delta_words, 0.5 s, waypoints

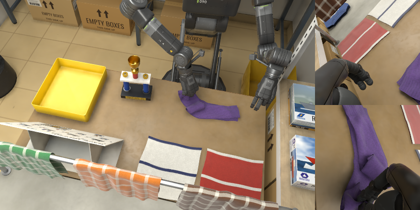R 159 1122 800, -16 96 23, 54 28 -79, 0, tips 15 38 125, 24 49 125, 7 50 125, -10 43 56, -22 42 51. L 453 1046 690, 0 100 0, 41 0 91, 44, tips 15 -17 125, 24 -76 125, 6 -76 125, -10 -40 66, -21 -39 59. Base. Camera 1173, 1 84 54, 100 -1 0

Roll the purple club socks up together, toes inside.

R right 12 down 2 near 16 tipaway 13 tipleft 9 open 1t505537481i494483491m497484490r500500500l501499500 L up 1 tipaway 0 close 1t500500500i500501500m500500500r500500500l500500499 B500500500
